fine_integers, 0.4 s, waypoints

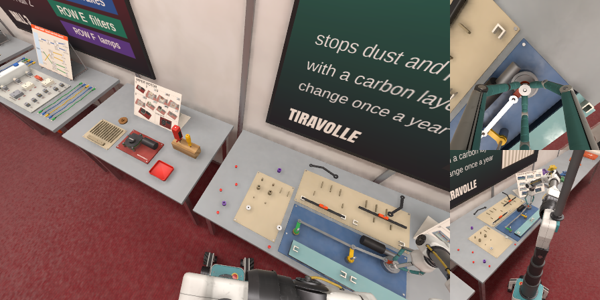R 232 -809 54, 0 0 -100, -99 13 1, 25, tips 0 -18 199, 16 10 199, -18 10 200. Base. Camera 44 -4 1180, 55 8 -83, 13 -99 -1
23182,-80870,5428,20754,-23570,-96,2524,0,-1827,19917,1582,955,19898,-1793,954,20001,0,0,0

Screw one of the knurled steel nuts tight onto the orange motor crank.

23186,-80905,5366,20766,-23542,-52,3084,0,-2215,19920,1837,1054,19853,-2032,1074,19988,-7,-34,-2
